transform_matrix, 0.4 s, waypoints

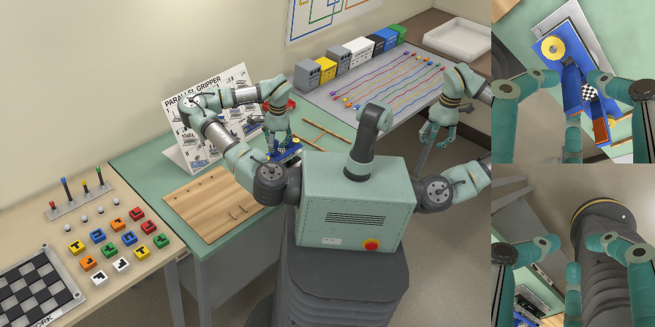R 353 -320 249, 0 0 -100, -97 23 0, 31, tips 0 -24 146, 20 12 147, -20 12 147. L 389 201 154, 0 -2 -100, 72 69 -1, 33, tips 0 25 147, 21 -12 147, -21 -12 147. Base. Camera -785 249 1130, 74 3 -67, 7 -100 3
right matrix: -0.234 -0.972 0.000 0.353 -0.972 0.234 -0.001 -0.320 0.001 0.000 -1.000 0.249; gripper: 0.031; thumb: 0.000 -0.024 0.146; index: 0.020 0.012 0.147; middle: -0.020 0.012 0.147
left matrix: -0.691 0.723 -0.002 0.389 0.723 0.691 -0.016 0.201 -0.011 -0.012 -1.000 0.154; gripper: 0.033; thumb: 0.000 0.025 0.147; index: 0.021 -0.012 0.147; middle: -0.021 -0.012 0.147
base: 0.000 0.000 0.000

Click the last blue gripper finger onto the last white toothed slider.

right index: 0.020 0.011 0.147
left matrix: -0.691 0.723 -0.003 0.365 0.723 0.691 -0.016 0.203 -0.009 -0.013 -1.000 0.262
